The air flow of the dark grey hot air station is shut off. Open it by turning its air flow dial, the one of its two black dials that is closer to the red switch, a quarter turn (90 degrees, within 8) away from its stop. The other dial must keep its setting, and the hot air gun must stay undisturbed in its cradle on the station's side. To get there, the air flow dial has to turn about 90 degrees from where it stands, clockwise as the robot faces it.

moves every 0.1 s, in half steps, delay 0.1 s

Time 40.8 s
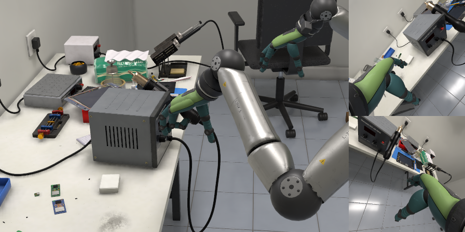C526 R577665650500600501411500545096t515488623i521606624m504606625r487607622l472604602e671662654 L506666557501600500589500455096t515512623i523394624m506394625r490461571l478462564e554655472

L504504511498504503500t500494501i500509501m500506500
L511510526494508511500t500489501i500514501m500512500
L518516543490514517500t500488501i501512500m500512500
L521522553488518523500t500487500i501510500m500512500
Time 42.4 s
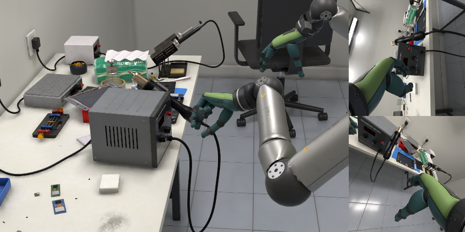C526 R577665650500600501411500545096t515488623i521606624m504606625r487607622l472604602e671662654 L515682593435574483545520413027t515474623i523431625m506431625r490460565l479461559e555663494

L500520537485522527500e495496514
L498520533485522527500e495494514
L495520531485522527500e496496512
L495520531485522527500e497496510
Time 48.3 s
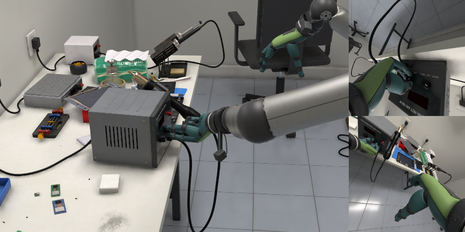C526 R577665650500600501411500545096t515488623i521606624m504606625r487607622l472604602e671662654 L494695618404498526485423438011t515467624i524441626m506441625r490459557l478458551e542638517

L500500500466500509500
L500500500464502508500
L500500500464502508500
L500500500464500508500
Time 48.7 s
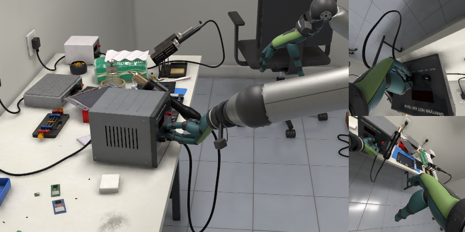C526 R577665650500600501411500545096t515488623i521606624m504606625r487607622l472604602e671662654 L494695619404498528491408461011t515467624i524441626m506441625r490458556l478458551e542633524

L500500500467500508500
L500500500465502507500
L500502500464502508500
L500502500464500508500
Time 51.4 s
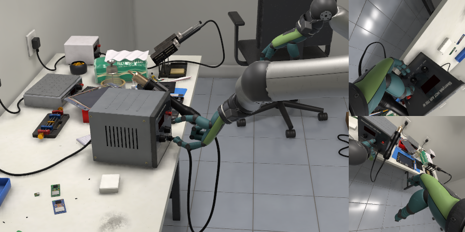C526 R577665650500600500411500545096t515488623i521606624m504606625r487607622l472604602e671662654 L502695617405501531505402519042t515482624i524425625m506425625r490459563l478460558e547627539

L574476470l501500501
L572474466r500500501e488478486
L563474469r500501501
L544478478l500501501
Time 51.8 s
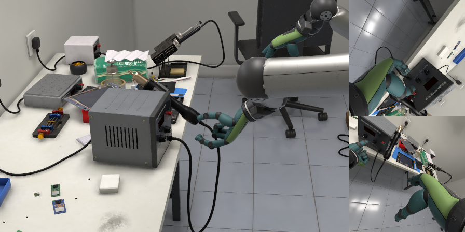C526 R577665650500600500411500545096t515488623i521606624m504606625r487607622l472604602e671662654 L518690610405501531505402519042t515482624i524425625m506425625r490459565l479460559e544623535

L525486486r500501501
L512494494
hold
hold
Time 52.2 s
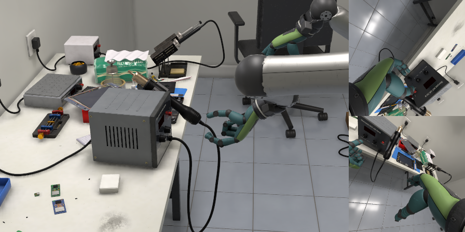C526 R577665650500600500411500545096t515488623i521606624m504606625r487607622l472604602e671662654 L522687607405501531505402519042t515482624i524425625m506425625r490460566l478461560e543621534

hold
hold
hold
hold
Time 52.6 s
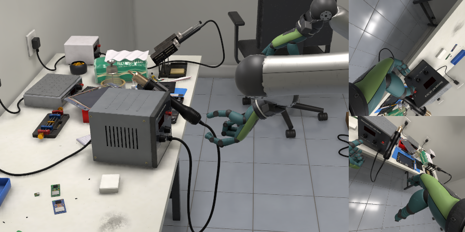C526 R577665650500600501411500545096t515488623i521606624m504606625r487607622l472604602e671662654 L522687607405501531505402519042t515482624i524425625m506425625r490460566l478461560e543622534

hold
hold
hold
hold
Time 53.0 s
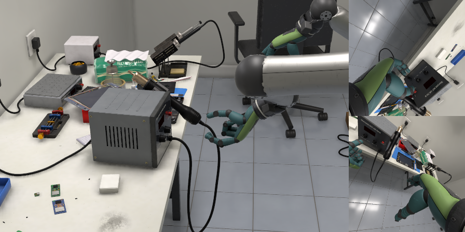C526 R577665650500600501411500545096t515488623i521606624m504606625r487607622l472604602e671662654 L522687607405501531505402519042t515482624i524425625m506425625r490460566l478461560e543622534

done
